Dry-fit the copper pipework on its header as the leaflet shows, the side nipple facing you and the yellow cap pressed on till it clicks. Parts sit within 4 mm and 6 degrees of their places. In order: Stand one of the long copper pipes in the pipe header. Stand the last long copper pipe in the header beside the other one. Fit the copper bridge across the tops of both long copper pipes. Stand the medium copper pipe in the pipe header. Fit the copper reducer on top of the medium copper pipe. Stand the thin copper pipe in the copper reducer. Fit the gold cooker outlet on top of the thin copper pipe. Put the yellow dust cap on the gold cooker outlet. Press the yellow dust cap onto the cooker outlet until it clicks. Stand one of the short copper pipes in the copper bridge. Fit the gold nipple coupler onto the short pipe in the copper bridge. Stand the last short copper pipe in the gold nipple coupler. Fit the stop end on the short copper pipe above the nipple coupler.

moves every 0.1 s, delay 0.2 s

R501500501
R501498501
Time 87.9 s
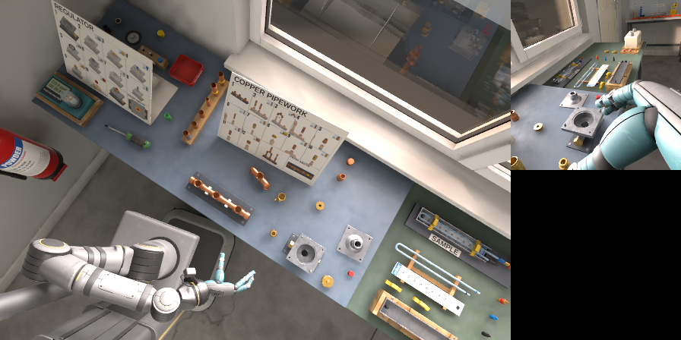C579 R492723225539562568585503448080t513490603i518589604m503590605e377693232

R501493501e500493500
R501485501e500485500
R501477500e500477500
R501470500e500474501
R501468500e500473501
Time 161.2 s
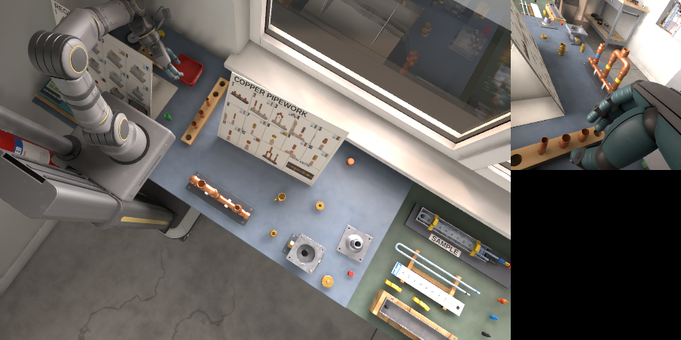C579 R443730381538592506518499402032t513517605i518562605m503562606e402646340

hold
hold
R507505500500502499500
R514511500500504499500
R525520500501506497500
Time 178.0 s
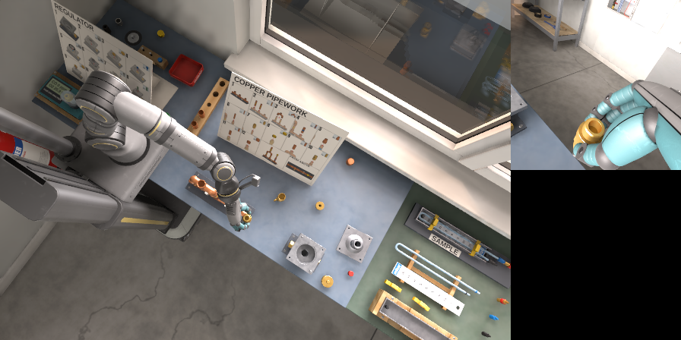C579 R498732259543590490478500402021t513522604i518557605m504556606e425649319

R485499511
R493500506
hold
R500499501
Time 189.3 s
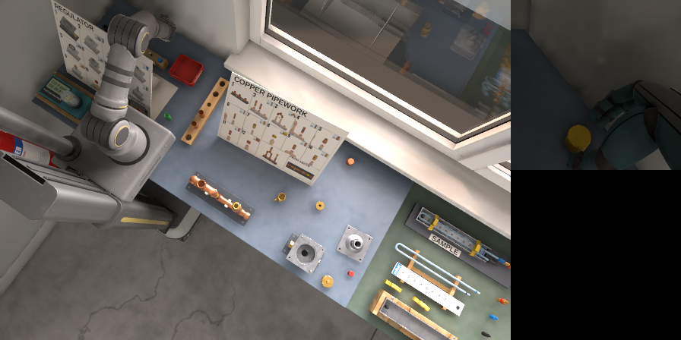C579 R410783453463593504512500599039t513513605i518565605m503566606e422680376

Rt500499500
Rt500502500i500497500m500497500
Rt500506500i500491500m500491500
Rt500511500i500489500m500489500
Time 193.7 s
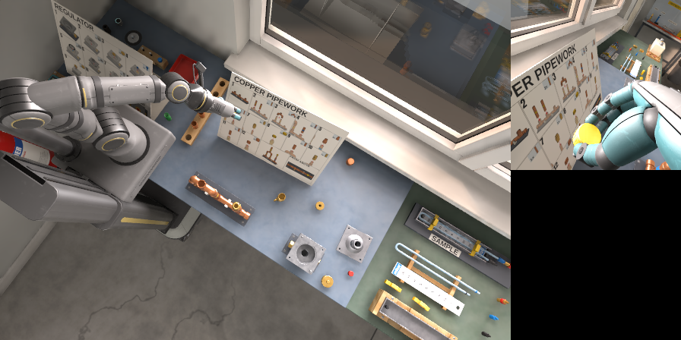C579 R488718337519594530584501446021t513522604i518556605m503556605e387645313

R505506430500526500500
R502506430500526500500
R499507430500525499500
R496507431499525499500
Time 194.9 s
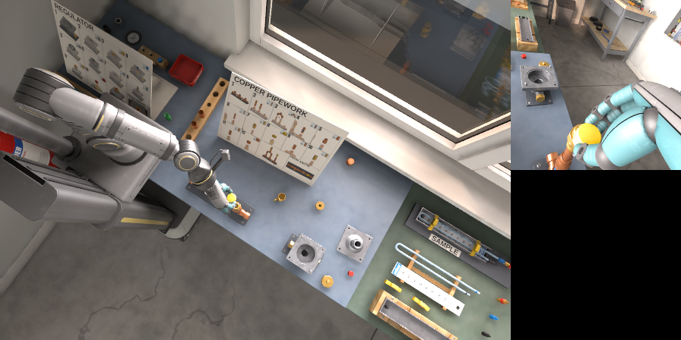C579 R487724271537593507517501401021t513522604i518556605m503556605e399643318

hold
hold
hold
hold
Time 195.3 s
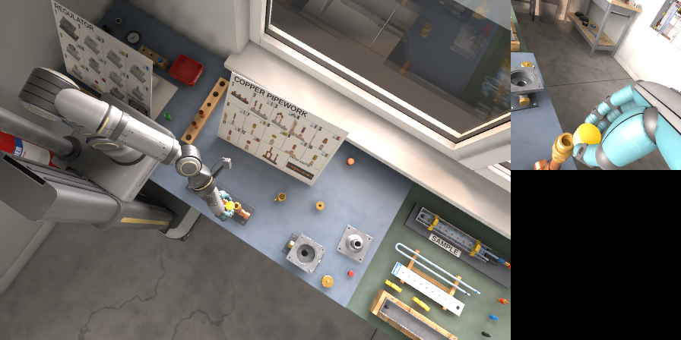C579 R486725267537593504509500400021t513522604i518556605m503556605e401643318

hold
R501500502
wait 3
R501500501
R503501501500500501500
R505501502499500502500
R507501502
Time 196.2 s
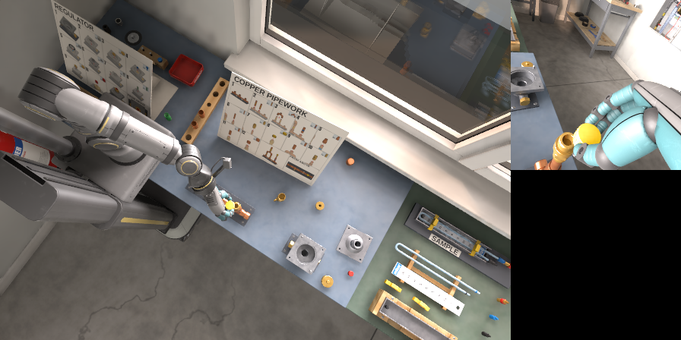C579 R487725268537593503510500400021t513522604i518556605m503556605e401643318

R507502502498500502500
R507502501498500503500
R507502501
R507503501499500503500
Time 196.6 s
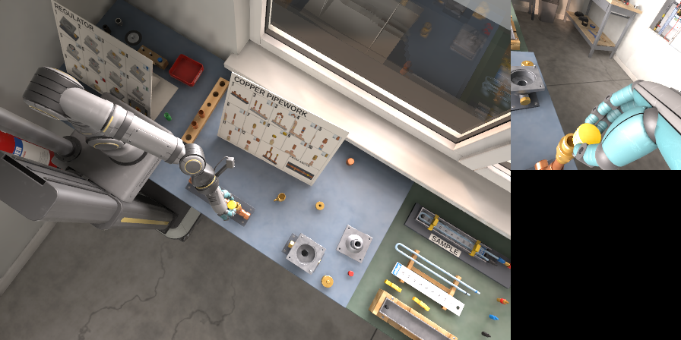C579 R488725268536593503510499400021t513522604i518556605m503556605e404643318

R506504501499500502500
R505504501
R504505500499500501500
R502506500
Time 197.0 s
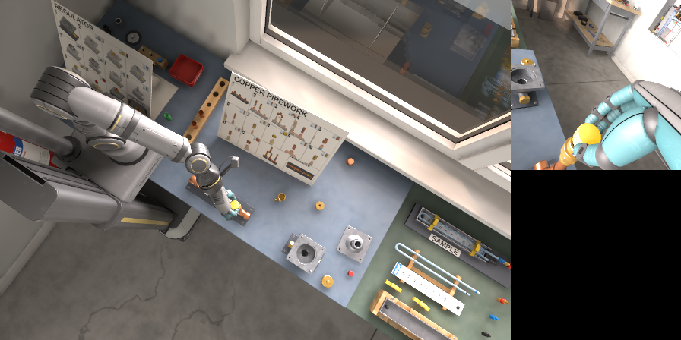C579 R490726268533595501510498400021t513522604i518556605m503556605e407644318

R501507501
R501507501
R501507501
R501507500
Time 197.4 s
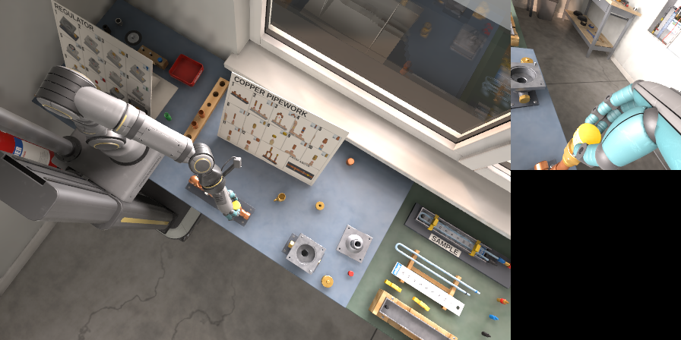C579 R491728268532595500510497401021t513522604i518556605m503556605e409644319

R500507500
R500507501
R500507501
hold
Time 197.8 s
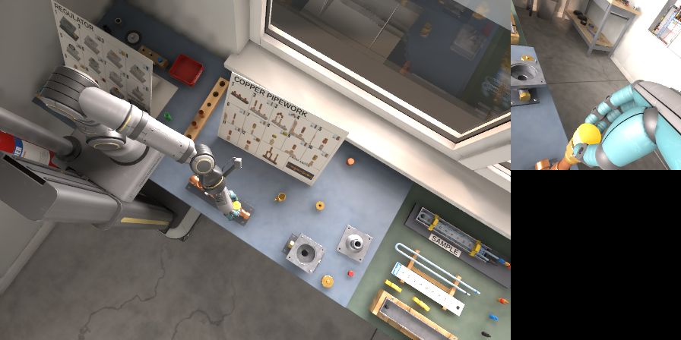C579 R491731268532595500510497401021t513522604i518556605m503556605e411644319

hold
R501500501
hold
hold
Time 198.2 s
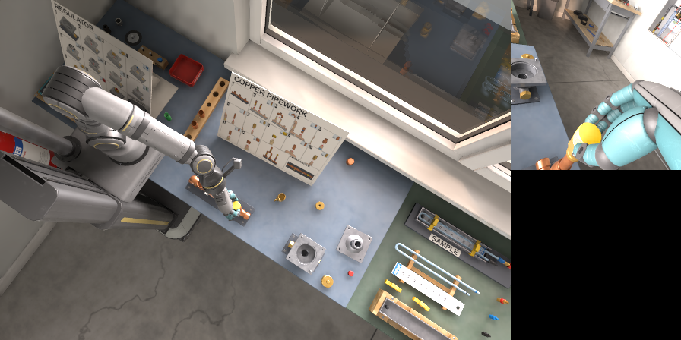C579 R491732268532595500510497401021t513522604i518556605m503556605e412644319

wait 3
Rt500504500i500497500
Rt500501500i500499500m500499500
Rt500499500i500501500m500501500
Rm500502500
Rt500498500i500502500m500502500
Rt500498500i500503500m500503500
Rt500497500i500503500m500503500
R500499500
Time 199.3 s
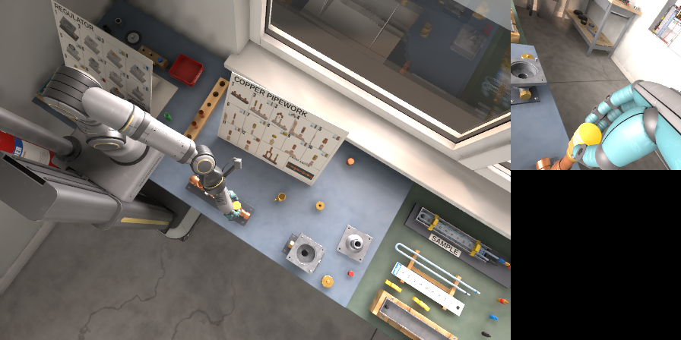C579 R491732268532595500510497401025t513521604i518558605m503558605e412645319

Rt500498500
Ri500501500m500501500
R501499501499500501500
R501497501499500503500
R502495501499500506500
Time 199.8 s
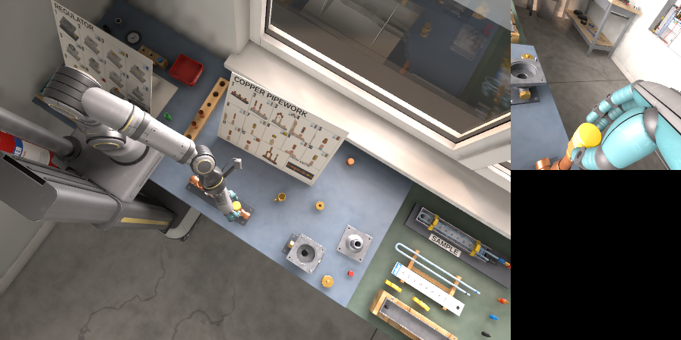C579 R491732268532595500510497401031t513518604i518561605m503561605e412644319

R502493500500500509500
R502492500500501512500
R503492501500501513500
R503492501500500515500
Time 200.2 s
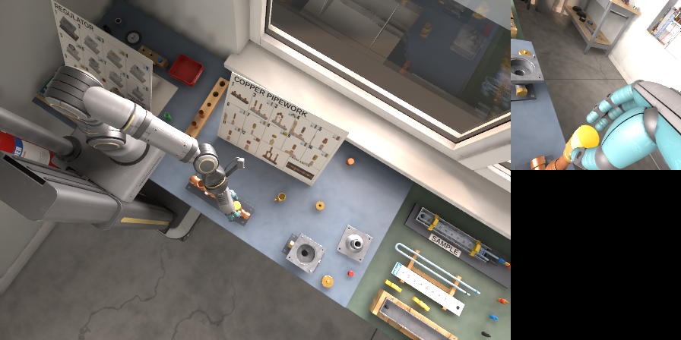C579 R491731268525597500510497401031t513517604i518562605m503562605e413645319

R504494501500500516500t500503500i500498500m500498500
R503495501500500515500t500505500i500495500m500495500
R503497501500500512500t500505500
R502499501500500508500t500505500i500495500m500495500
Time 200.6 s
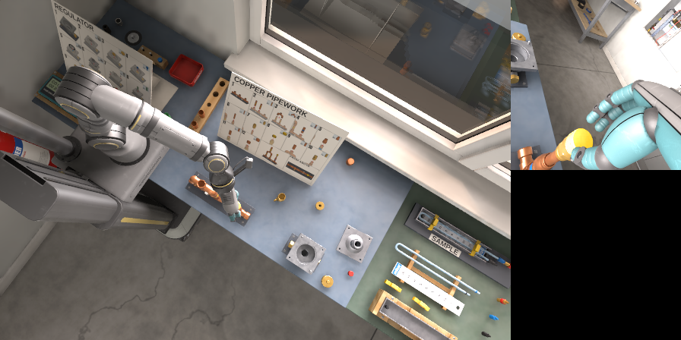C579 R491728268509600500509499400029t513519605i518561605m503561605e417646320

Rt500504500i500495500m500495500
R501502501t500504500i500495500m500495500
R501503501t500504500i500495500m500495500
R500505501t500504500i500495500m500495500
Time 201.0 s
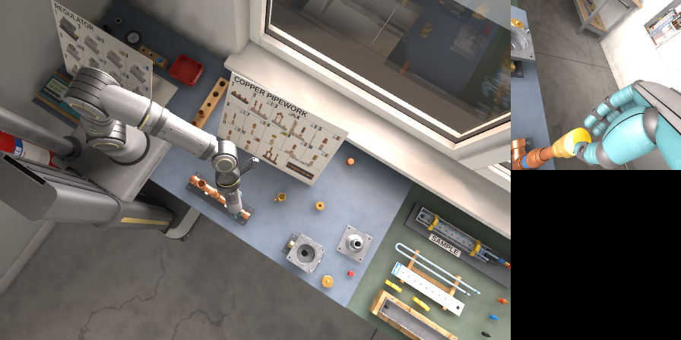C579 R492728268500600500509500400017t513524605i518554605m503554605e421647320

R500506500t500504500i500495500m500495500
R500506500t500505500i500495500m500495500
R500507500t499500500i500499500m500495500
R500510501t500500499m500495500
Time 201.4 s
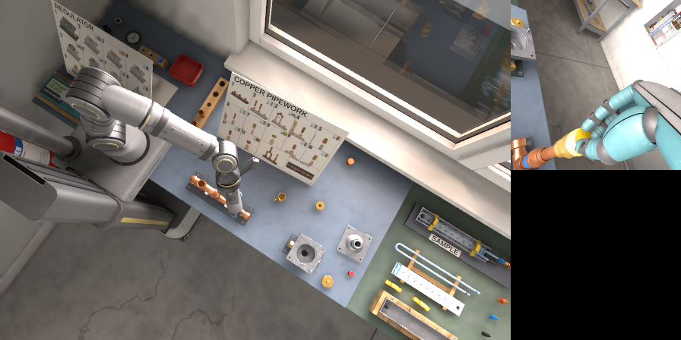C579 R492729268500600500510500400008t513527605i518549606m503548605e421647320

R500511501t500505499i500497499m500501500
R500511501t501512497i499494498m501500500
Rm500501500
R501500500
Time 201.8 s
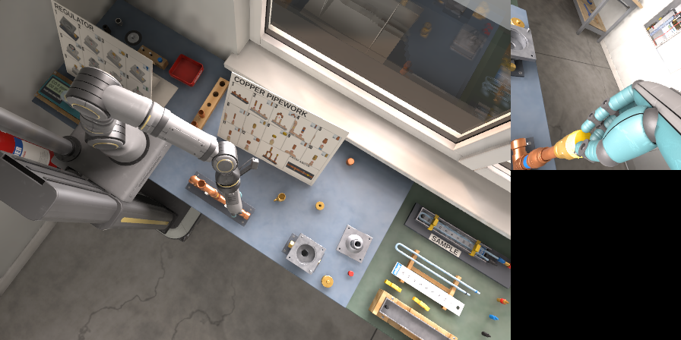C579 R492730268500600500510500400007t512526605i518548606m503544604e422647320

Ri500493498
hold
hold
hold
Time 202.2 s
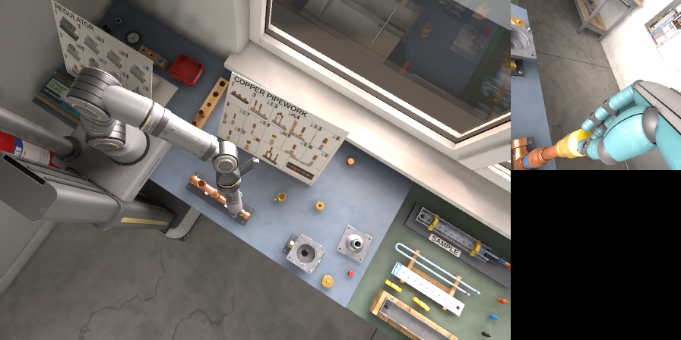C579 R492730268500600500509500400005t511529605i518550606m503544604e422647320

Rt502510497i499491497
R500499501t502508497i499492497m500501500
R499494502t502499500i499501499m500508502
R498489508500499500500t502488500i500511499m500515501
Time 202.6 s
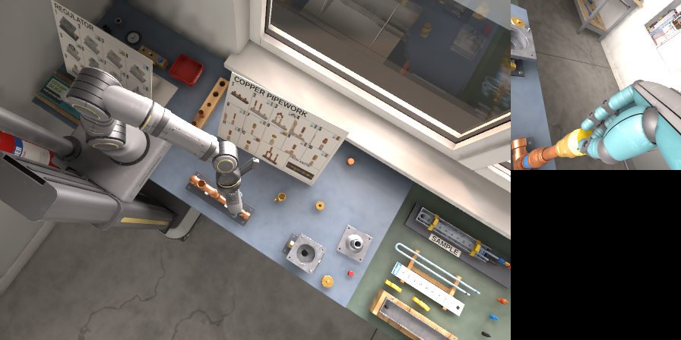C579 R492729268500600500509500400005t511529604i518550606m503544604e422647320

R496485517t501481501i500519500m500518501
R493484530500498499500m500513500
R489486544500497500500t500492500
R485488555500496500500i500502500
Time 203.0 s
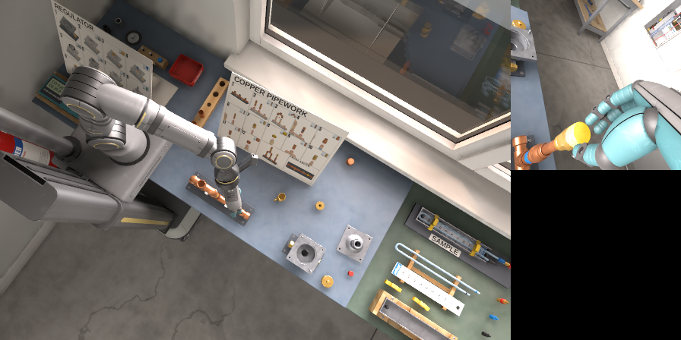C579 R491726271500600500510500401029t513519605i518561605m503561605e419646320

R481491562500495499500
R477493563500494498500
R473494562501492497500
R469494558501489496500
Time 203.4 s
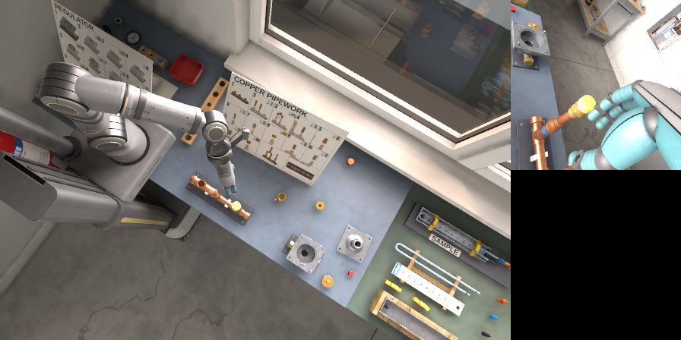C579 R486722288501600500515500401038t513514604i518565605m503565605e409644321

R466493553502487495500
R468493544502488494500
R473493533502490495500
R482495522501492497500
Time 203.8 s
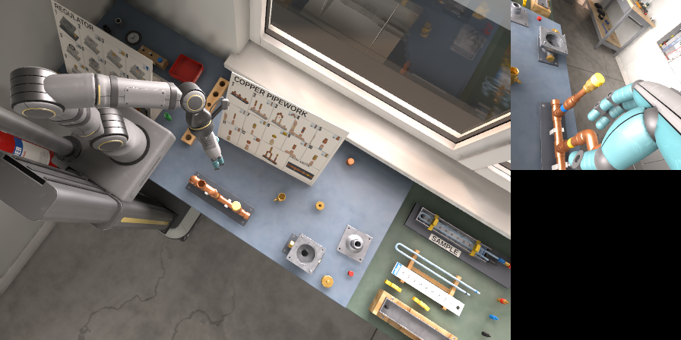C579 R476720307506600501527499404039t513513604i518565605m503565605e395643318

R490497512
hold
hold
hold
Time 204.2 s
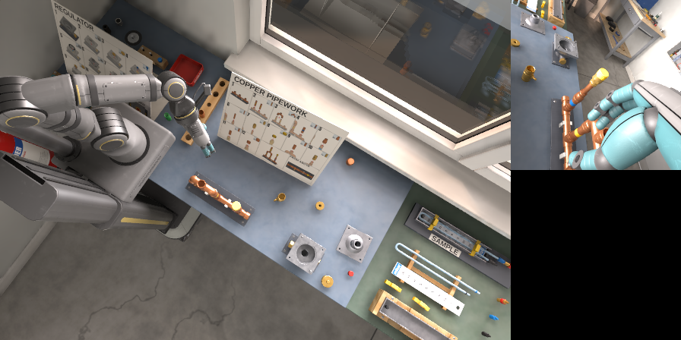C579 R470719314510599503535499406039t513513604i518565605m503565605e384645314

hold
B498498500
B489491500
B477482499
R501500496501500500500 B467473499
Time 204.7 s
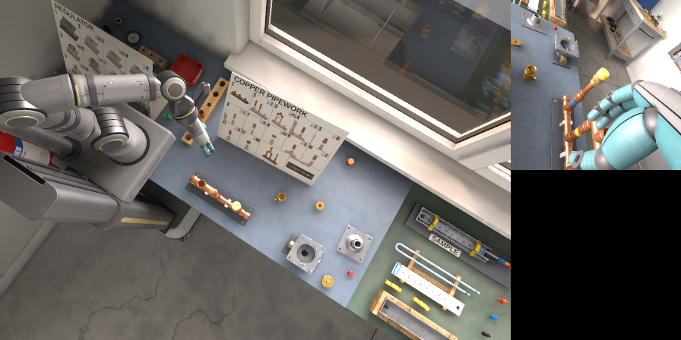C579 R470719314510599503535499406039t513513604i518565605m503565605e384645314

B460467499
R501500499 B458465499
B460468499
B467473499
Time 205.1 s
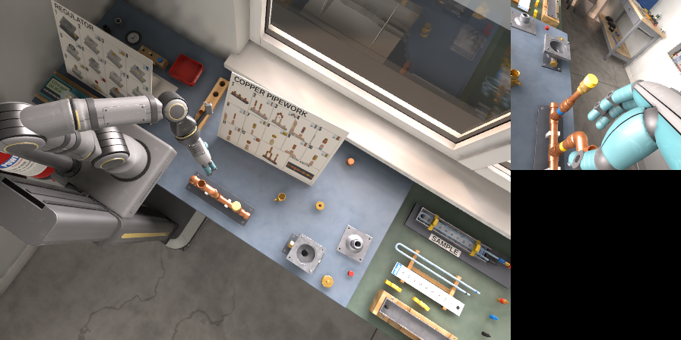C579 R472719297510599503535499406039t513513604i518565605m503565605e386645297

B477481500
B490491500
B496495500
B494489500
